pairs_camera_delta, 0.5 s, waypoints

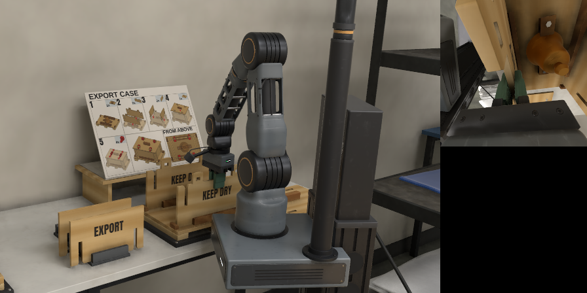R -10 115 1827, -5 96 27, -63 -24 74, 9. Base. Camera 748, 5 -96 -26

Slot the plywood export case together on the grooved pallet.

rotation rx=+0.1 ry=+0.0 rz=+0.1 grip=+21 | base forward=+0 left=+0 turn_left=+0.0
